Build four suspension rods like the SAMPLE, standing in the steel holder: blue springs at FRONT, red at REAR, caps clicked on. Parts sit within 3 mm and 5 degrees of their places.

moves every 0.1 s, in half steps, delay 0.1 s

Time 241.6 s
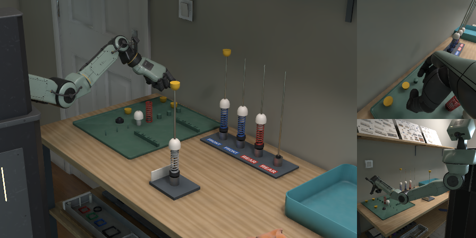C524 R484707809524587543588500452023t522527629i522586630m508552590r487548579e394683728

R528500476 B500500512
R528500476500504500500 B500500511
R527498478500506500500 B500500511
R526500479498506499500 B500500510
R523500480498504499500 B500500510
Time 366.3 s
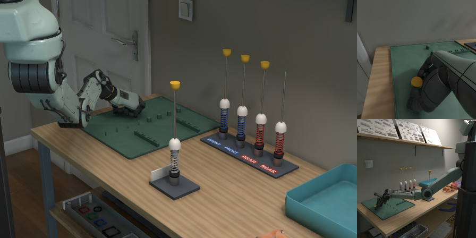C524 R449733799496587550600500508020t522529629i523584630m508552590r487549580e414682679

Ri500495500
Rt500501500i500495500
Rt500502500i500495500
Rt501502499i501497499
Rt501509496i501492496m500500497r500500497
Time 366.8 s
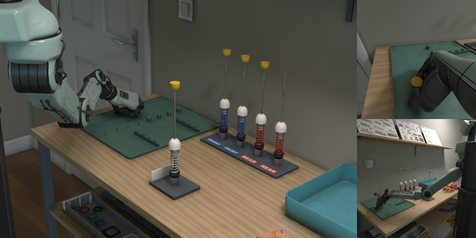C524 R449733799496587550600500508014t522532629i523577631m508552590r487549580e414682679

Rt502516493i503486492m500499496r500500496
R500498500t502516493i503485492m500500496
R500486500t501517493i503483492m500500496r500500497
R500470500m500500496r500500497
R498444500m500500496r500500497
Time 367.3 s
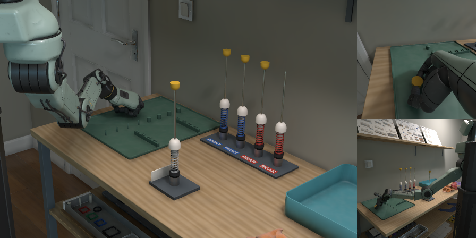C524 R449732800496587550600500508010t523535628i524576629m508552585r487549575e414682679

R494422502500498504500m500500496r500501497
R480410507499496512500i503482492m500500496r500501497
R463412514501492520500
R449426519501488526500m500501497r500501497
R443440521500486530500
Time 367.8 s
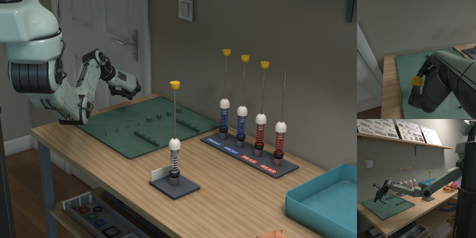C524 R444712801487586550599508511010t522535628i523577630m508552578r487550571e415679681

R451442520502484534500
R465434518502482534500t502516493m500501499r500501499
R487418515502480532500
R507406510505480528500
R526400501503480520500
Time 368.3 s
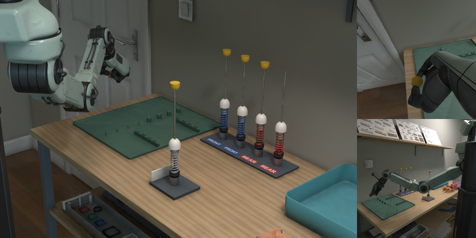C524 R432693806456577547590536525011t522535628i523577630m508554576r487551568e419669687

R540402494499478514500
R553408485496474506500
R563418475494470500500
R570432468494466498500
R572446462496464498500
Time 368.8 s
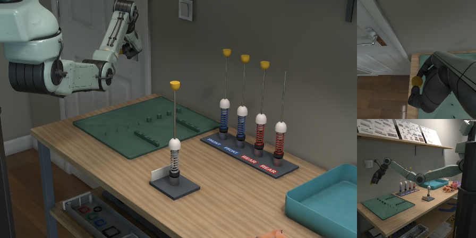C524 R441669804440572536579545542011t522535628i523577630m508554576r487551568e434652692

R572454456500464500500
R573458452504464500500
R575460448506466500500
R579458446510466503500
R581460446514470503500
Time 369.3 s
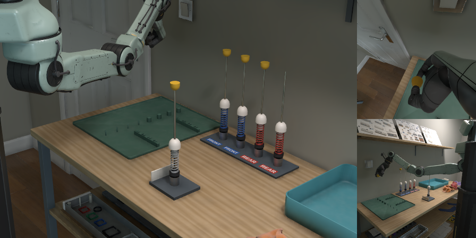C524 R463654790432573512559544568011t522535628i523577630m508554576r487551568e452639689

R581462442516474501500
R581462440518476501500
R581464442518478501500
R581466440518482499500
R583468438518486499500
